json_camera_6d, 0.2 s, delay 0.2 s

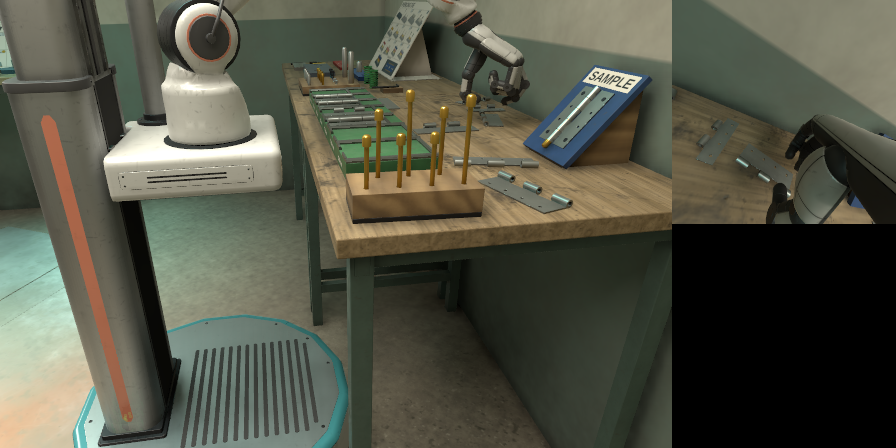R 381 -292 1184, -1 89 45, 99 8 -13, 28, tips 23 32 155, 23 101 156, 9 62 105, -14 57 94, -30 55 84. Base. Camera 1118, -2 -90 -43
{"arm": {"position": [0.381, -0.292, 1.184], "rotation": [0.155, -0.447, 0.881, 0.988, 0.083, -0.132], "gripper": 0.028, "thumb": [0.023, 0.032, 0.155], "index": [0.023, 0.101, 0.156], "middle": [0.009, 0.062, 0.105], "ring": [-0.014, 0.057, 0.094], "little": [-0.030, 0.055, 0.084]}, "base": [0.000, 0.000, 0.000]}

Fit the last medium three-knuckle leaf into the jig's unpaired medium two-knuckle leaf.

{"arm": {"position": [0.388, -0.289, 1.197], "rotation": [0.164, -0.446, 0.880, 0.986, 0.087, -0.140], "gripper": 0.028, "thumb": [0.023, 0.032, 0.155], "index": [0.024, 0.101, 0.156], "middle": [0.009, 0.062, 0.106], "ring": [-0.014, 0.057, 0.094], "little": [-0.030, 0.056, 0.084]}, "base": [0.000, 0.000, 0.000]}
